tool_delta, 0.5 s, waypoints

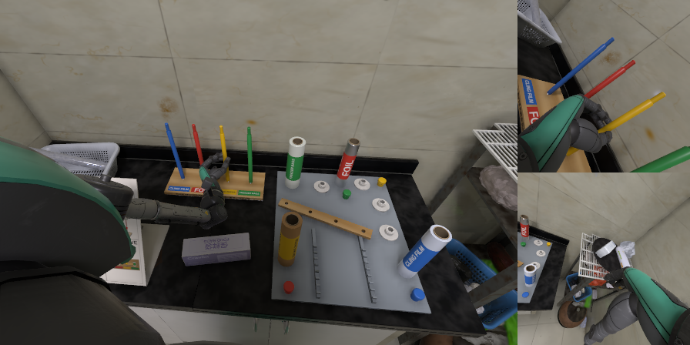R 566 197 102, 0 100 0, 52 0 85, 96, tips 15 -12 123, 21 106 124, 4 106 125, -13 107 122, -28 104 102. L -117 569 628, 52 -1 85, 85 -3 -52, 8, tips 15 -35 124, 24 -58 126, 6 -59 125, -10 -43 56, -22 -41 51. Base. Head 31 45. Camera 1497, 0 71 70, 100 0 0

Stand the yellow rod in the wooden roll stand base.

R501501500 L498500498500500500504t500503500i500499500m499499500r500500500l500500500 B500500500
